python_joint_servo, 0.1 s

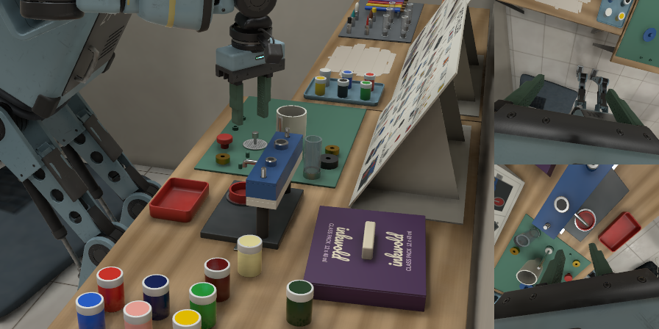R joints 144 62 -116 96 -79 85 68, 516 -400 154, 0 -1 -100, -60 -80 1, 44. L joints 152 54 -81 119 127 -110 74, 353 238 356, 0 0 -100, 0 -100 0, 110. Torso joints 386. Camera 849 -1649 703, -23 86 -45, 96 26 1
right.servo_j([2.513, 1.074, -2.033, 1.675, -1.378, 1.490, 1.186])
right.gripper.move(0.044)
left.servo_j([2.648, 0.936, -1.408, 2.075, 2.210, -1.920, 1.285])
left.gripper.move(0.110)
torso.move(0.386)

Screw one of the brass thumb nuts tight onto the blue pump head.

right.servo_j([2.489, 1.095, -2.030, 1.804, -1.412, 1.453, 0.975])
